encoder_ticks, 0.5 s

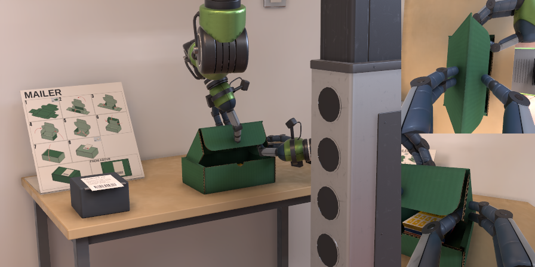R joints -5 -12 56 118 -55 -57, 449 -90 99, 97 22 -5, 22 -96 17, 0, tips 0 -9 144, 12 8 145, -12 7 145. L joints -19 4 88 24 -111 14, 449 12 147, 24 -35 -91, -97 1 -26, 43, tips 0 33 145, 12 -26 146, -12 -28 146. Torso joints 806. Base. Camera -1046 836 492, 88 -43 -20, -44 -90 -3
1991,1907,2689,3387,1418,1396,0,0,-9,144,12,8,145,-12,7,145,1833,2090,3050,2327,788,2203,43,0,33,145,12,-26,146,-12,-28,146,806,0,0,2048

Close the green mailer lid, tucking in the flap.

1991,1905,2694,3379,1423,1401,29,0,-25,145,12,25,146,-12,24,146,1833,2091,3045,2326,790,2202,28,0,28,144,12,-26,146,-12,-25,146,805,0,0,2048
